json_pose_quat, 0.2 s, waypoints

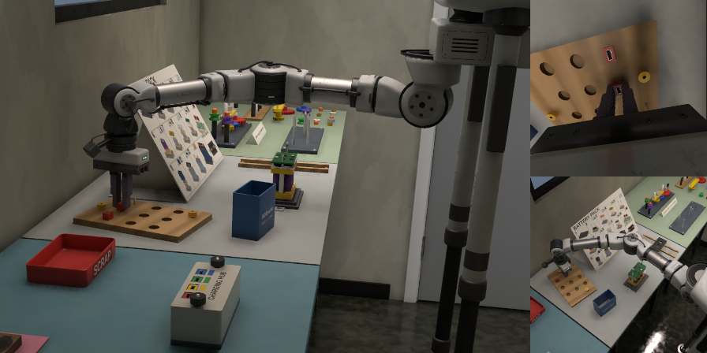R 880 182 36, 0 1 -100, 98 -22 0, 13. Base. Camera 381 1662 548, 12 -95 -28, -99 -14 4
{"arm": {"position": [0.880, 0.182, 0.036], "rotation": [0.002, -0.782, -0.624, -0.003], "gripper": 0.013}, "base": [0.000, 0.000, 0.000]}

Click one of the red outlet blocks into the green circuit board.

{"arm": {"position": [0.863, 0.172, 0.068], "rotation": [0.002, -0.779, -0.627, -0.003], "gripper": 0.007}}
